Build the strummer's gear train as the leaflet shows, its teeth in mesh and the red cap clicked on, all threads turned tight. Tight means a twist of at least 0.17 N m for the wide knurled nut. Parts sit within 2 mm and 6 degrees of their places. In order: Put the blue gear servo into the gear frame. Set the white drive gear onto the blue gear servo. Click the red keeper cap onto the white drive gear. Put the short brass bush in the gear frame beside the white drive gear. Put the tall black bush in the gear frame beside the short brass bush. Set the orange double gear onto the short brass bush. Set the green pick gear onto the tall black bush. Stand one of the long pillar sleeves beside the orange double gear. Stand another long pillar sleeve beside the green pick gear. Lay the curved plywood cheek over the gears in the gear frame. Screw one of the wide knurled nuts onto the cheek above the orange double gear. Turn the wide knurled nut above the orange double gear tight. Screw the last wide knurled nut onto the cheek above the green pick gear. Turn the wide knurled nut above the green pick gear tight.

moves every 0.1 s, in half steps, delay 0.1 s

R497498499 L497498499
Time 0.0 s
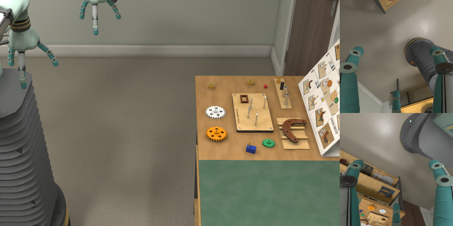C539 R384712570500600500501500600142t500418647i571541647m429541647e357680511 L425724672500600500499500400142t500582647i571459647m429459647e375687716

B502500499
B506500496
B512500491
B518499487
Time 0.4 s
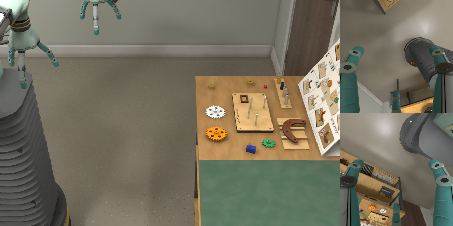C539 R385712569500600500502500600142t500418647i571541647m429541647e358680510 L427724671500600500498500400142t500582647i571459647m429459647e378687715

B524499482
B530499478
B536499474
B542498471
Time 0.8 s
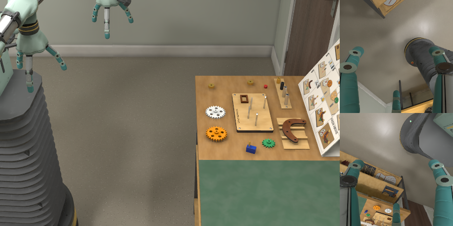C539 R394712564500600500508500600142t500418647i571541647m429541647e363680507 L442724663500600500492500400142t500582647i571459647m429459647e395687710

B546498467
B550497464
B553497462
B557497460
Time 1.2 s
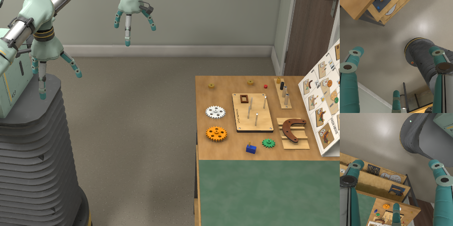C539 R408712553500600500518500598142t500418647i571541647m429541647e372680500 L465724647500600500482500402142t500582647i571459647m429459647e423687699

R497498499 B559497457
B561496456
B562496455
B563496455
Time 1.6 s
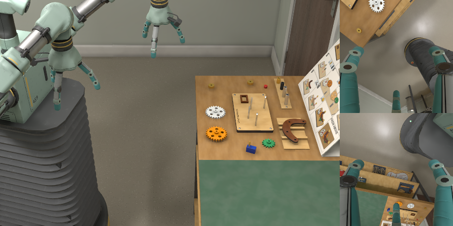C539 R423712539500600500530500595142t500418647i571541647m429541647e381680490 L492724625500600500470500404142t500582647i571459647m429459647e456687681

B563496455
B562496456
B560497456
B558497458
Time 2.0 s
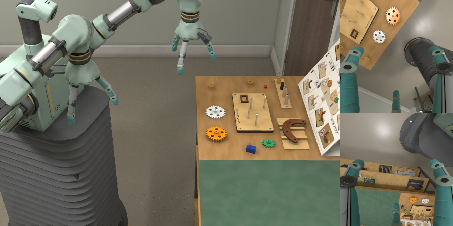C539 R438712522500600500541500591142t500418647i571541647m429541647e389680478 L516724599500600500459500409142t500582647i571459647m429459647e487687659

B556497460
B553497462
B549498465
B544498468
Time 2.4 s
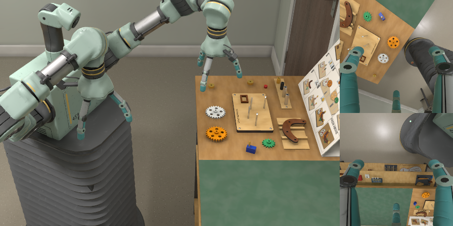C539 R448712506500600500551500586142t500418647i571541647m429541647e395680468 L534724574500600500449500414142t500582647i571459647m429459647e512687637

B539498472
B534498475
B529499479
B523499483
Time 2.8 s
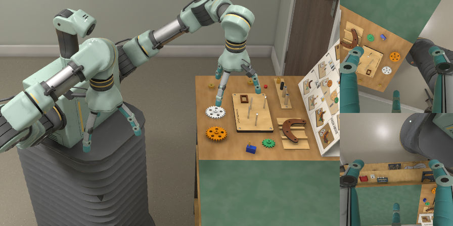C539 R453712495500600500557500582142t500418647i571541647m429541647e398680461 L544724556500600500443500418142t500582647i571459647m429459647e527687621

B517500488
B510500493
hold
hold
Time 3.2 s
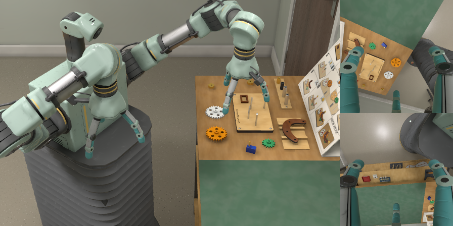C539 R455712491500600500559500581142t500418647i571541647m429541647e399680458 L548724550500600500441500419142t500582647i571459647m429459647e532687616

hold
hold
hold
L502500499
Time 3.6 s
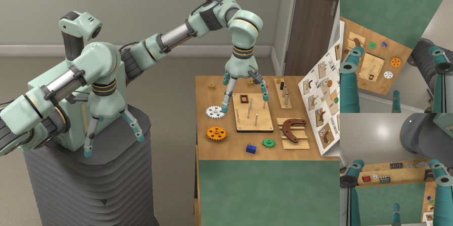C539 R455712491500600500559500581142t500418647i571541647m429541647e399680458 L547724550500600500441500419142t500582647i571459647m429459647e532687616

hold
hold
hold
hold
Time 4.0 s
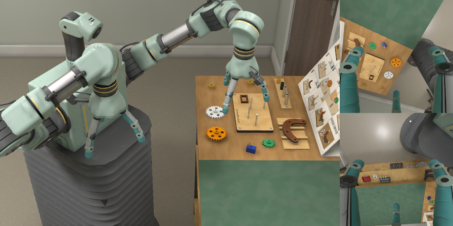C539 R455712491500600500559500581142t500418647i571541647m429541647e399680458 L547724550500600500441500419142t500582647i571459647m429459647e532687616

hold
hold
hold
R498498501 L498498501
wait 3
L499502503t500499500i499501500m501501500
L504518507t500491500i492505500m508505500
L515542512t500488500i490506500m510506500
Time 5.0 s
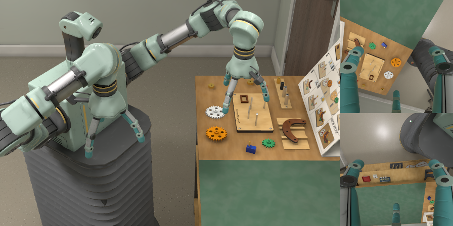C539 R455712491500600500559500581142t500418647i571541647m429541647e399680458 L547724550500600500441500419142t500581647i570460647m430460647e532688616

L528572520500498500500t500489500i490505500m510505500
L537598526t500492500i490505500m510505500
L545616530t500494500i490505500m510505500
L546626532500498500500t500495500i491506500m509506500
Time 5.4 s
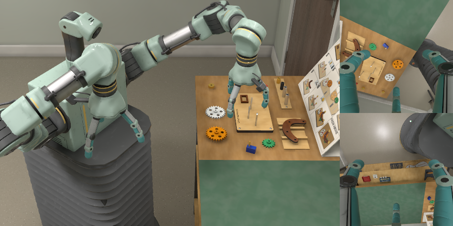C539 R455712491500600500559500581142t500418647i571541647m429541647e399680458 L552736553500600500442500419115t500567647i556467647m444467647e537696620

L545628530t500494500i491506500m509506500
L541628528t500493500i490506500m510506500
L532620522499498498500t500492500i490506500m510506500
L523608516t500492500i490506497m510506497
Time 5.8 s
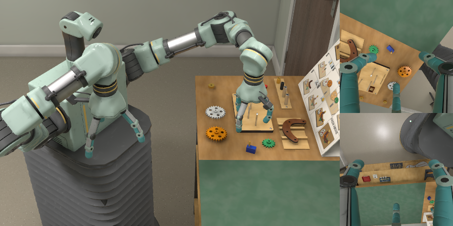C539 R455712491500600500559500581142t500418647i571541647m429541647e399680458 L559756558500600500442500418092t500559647i545474647m455474647e542709626

L512590511t500492499i490506492m510506492
L504570507t500492500i490506489m510506489
L501544504t500491498i489506489m511506489
Lt500488493i490505493m510505493
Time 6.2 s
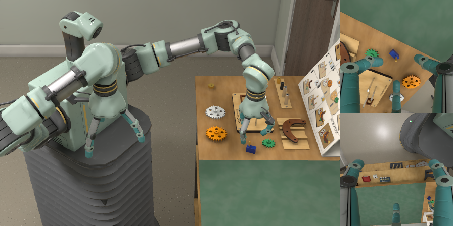C539 R455712491500600500559500581142t500418647i571541647m429541647e399680458 L562771559500600500443500418063t500548647i531483638m469483638e544717628

Lt500488490i491505497m509505497
Lt500488489
L497498499t500490493i495503500m505503500
Lt500492496i496502500m504502500
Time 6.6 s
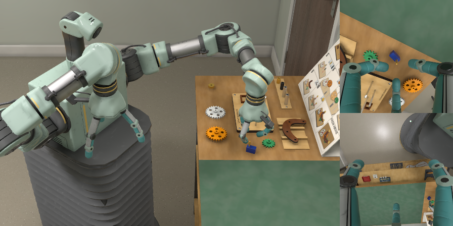C539 R455712491500600500559500581142t500418647i571541647m429541647e399680458 L562773559500600500443500418038t500532635i521488633m479488633e544717628

Lt500494499i497502500m503502500
Lt500495500
L496494501t500495500
Lt500497499i498501499m502501499
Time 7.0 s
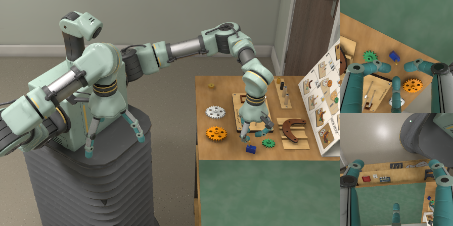C539 R455712491500600500559500581142t500418647i571541647m429541647e399680458 L562773559500600500443500418027t500524633i518490633m483490633e544717628

Lt500495497i494504496m506504496
Lt500499499i498501499m502501499
Lt500499501i502499501m498499501
hold
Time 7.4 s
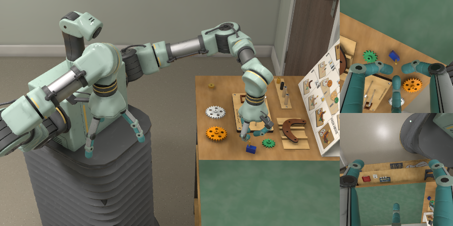C539 R455712491500600500559500581142t500418647i571541647m429541647e399680458 L561773559500600500443500418019t500520631i514492631m486492631e544717628

hold
L498516501
L498534501
L499546503
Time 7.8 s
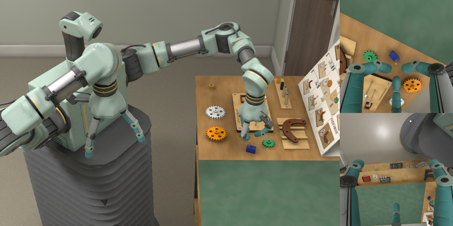C539 R455712491500600500559500581142t500418647i571541647m429541647e399680458 L561774559500600500443500418023t500520633i517490632m483490632e544718628

L501546502t500496500i497502500m503502500
L501542502t500495500i496502500m504502500
L498538501t500495500i496502500m504502500
L497526499t500496500i496502500m504502500
